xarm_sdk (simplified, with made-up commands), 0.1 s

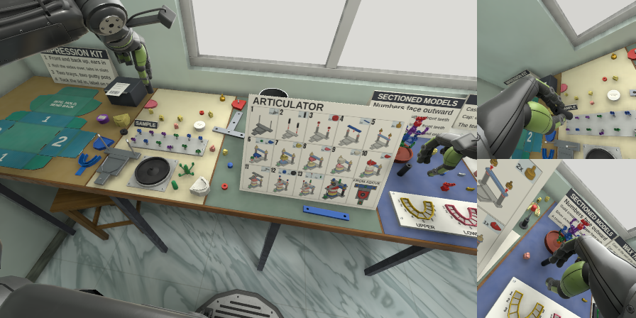R 526 -426 118, 0 -1 -100, 100 6 0, 27, tips 15 26 124, 24 68 125, 6 68 125, -10 40 66, -22 39 60. L 562 345 275, 6 7 -100, -91 -40 -8, 8, tips 15 -35 124, 24 -57 125, 6 -58 125, -10 -43 56, -22 -42 51. Base. Camera 98 18 562, 63 11 -77, 17 -98 0
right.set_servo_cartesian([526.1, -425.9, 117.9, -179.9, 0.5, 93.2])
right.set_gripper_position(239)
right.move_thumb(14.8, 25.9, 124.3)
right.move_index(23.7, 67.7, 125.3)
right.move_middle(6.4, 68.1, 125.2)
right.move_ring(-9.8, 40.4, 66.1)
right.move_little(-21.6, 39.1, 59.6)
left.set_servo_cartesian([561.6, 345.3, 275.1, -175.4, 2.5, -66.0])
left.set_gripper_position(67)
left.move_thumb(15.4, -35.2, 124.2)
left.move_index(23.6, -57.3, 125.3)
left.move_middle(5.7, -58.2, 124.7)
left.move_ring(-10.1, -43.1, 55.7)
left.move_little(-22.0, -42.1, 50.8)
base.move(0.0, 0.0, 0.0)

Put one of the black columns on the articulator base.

right.set_servo_cartesian([526.2, -427.2, 117.3, -180.0, 0.3, 93.1])
right.set_gripper_position(241)
right.move_thumb(14.3, 25.4, 124.2)
right.move_index(23.7, 67.9, 125.4)
right.move_middle(6.4, 68.2, 125.1)
right.move_ring(-9.9, 40.7, 66.2)
right.move_little(-21.3, 38.6, 59.0)
left.set_servo_cartesian([561.7, 343.6, 275.8, -175.3, 2.6, -66.0])
left.set_gripper_position(0)
left.move_thumb(16.2, -47.0, 119.9)
left.move_index(22.1, -50.4, 122.8)
left.move_middle(5.7, -52.7, 122.3)
left.move_ring(-10.2, -43.4, 55.6)
left.move_little(-21.4, -41.3, 51.2)
base.move(-2.2, 11.5, 0.2)
